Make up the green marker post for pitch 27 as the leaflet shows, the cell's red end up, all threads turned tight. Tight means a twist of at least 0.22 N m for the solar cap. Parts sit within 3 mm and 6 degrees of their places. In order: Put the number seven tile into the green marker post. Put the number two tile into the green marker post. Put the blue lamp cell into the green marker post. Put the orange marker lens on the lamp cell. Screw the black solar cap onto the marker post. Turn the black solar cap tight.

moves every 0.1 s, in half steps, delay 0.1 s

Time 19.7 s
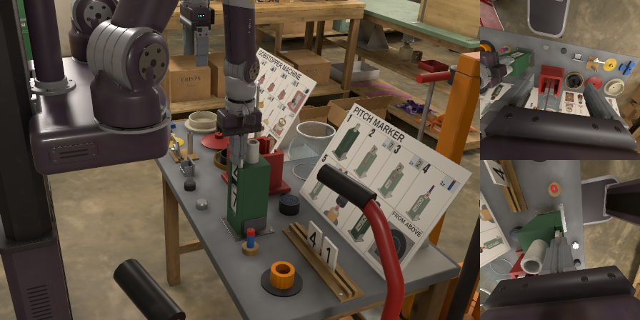C529 R500644504500600500408500460005e489520489 L472595546500600500462500592094e428485531

R500498497500500500508
hold
hold
hold
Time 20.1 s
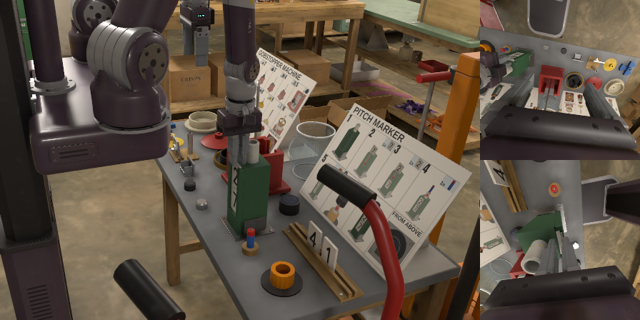C529 R500644504500600500408500460013e489520489 L472595546500600500462500592094e428485531

hold
hold
R501476490
R506458476
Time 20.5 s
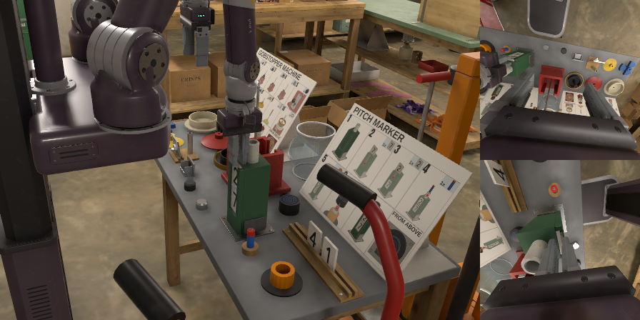C529 R500643504500600500409500460013e489520489 L472595546500600500462500592094e428485531

R519462445
R533482417500500500509
R539512411
R535544419499500499513
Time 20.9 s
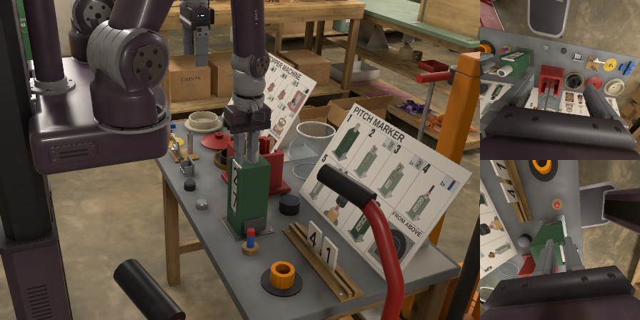C529 R505637491500600501409500460022e492513480 L471595546500600500462500592094e428485531

R522576448
R509600478500500500504e533596502 Le500498500
R501604496e507606498 Le501498501
R499596499e493600493 Le501498501
